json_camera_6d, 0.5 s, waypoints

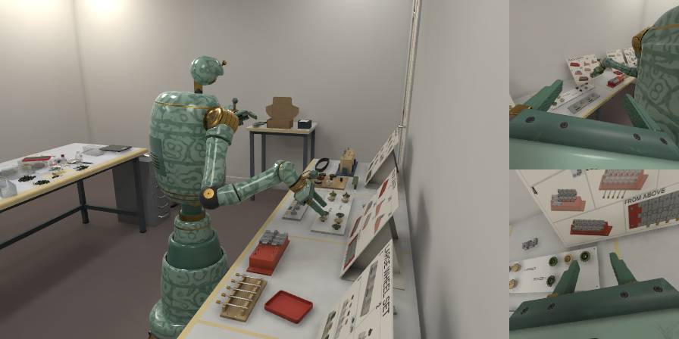R 260 148 1432, 71 68 16, -22 43 -88, 56. L -49 -254 1954, 43 32 -84, -88 36 -31, 110. Base. Camera 1469, -1 -96 -28
{"right": {"position": [0.260, 0.148, 1.432], "rotation": [0.665, -0.591, -0.457, -0.217, 0.432, -0.875], "gripper": 0.056}, "left": {"position": [-0.049, -0.254, 1.954], "rotation": [-0.207, -0.875, -0.437, -0.879, 0.363, -0.310], "gripper": 0.110}, "base": [0.000, 0.000, 0.000]}

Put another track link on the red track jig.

{"right": {"position": [0.408, 0.123, 1.567], "rotation": [0.672, -0.606, -0.425, -0.200, 0.404, -0.893], "gripper": 0.056}, "left": {"position": [-0.049, -0.254, 1.954], "rotation": [-0.208, -0.875, -0.436, -0.879, 0.363, -0.309], "gripper": 0.110}, "base": [0.000, 0.000, 0.000]}
